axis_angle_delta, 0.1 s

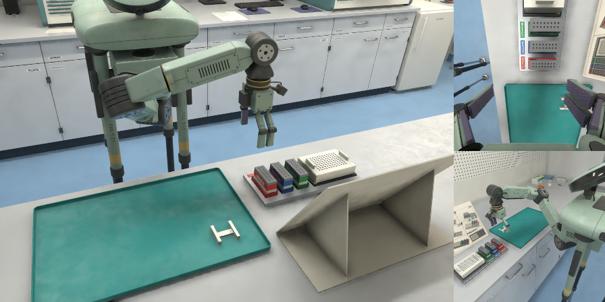R 587 209 1078, 0 0 -100, 100 1 0, 120. Base. Camera 1384 -218 1600, -77 33 -54, 38 92 3

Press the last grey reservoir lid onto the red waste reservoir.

done
